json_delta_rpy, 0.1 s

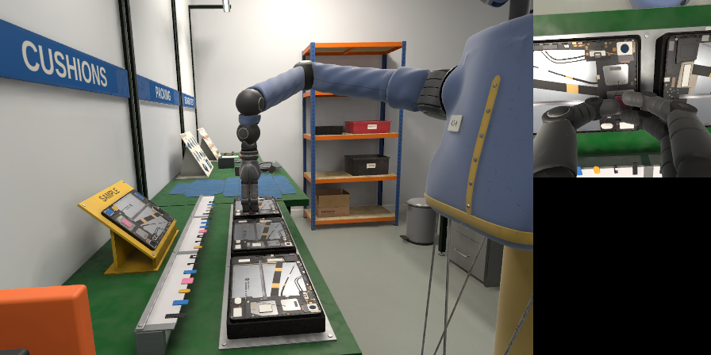R 670 -340 844, 0 0 -100, 11 99 0, 1, tips 0 -15 159, 15 9 160, -15 8 160. Base. Camera 692 769 1163, -7 -98 -18, -100 7 -3

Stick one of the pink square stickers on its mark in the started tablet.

{"arm": {"position": {"x": -0.2, "y": -0.1, "z": -2.0}, "grip": 0.00, "thumb": {"thumb_x": 0.0, "thumb_y": 1.7, "thumb_z": 0.1}}}
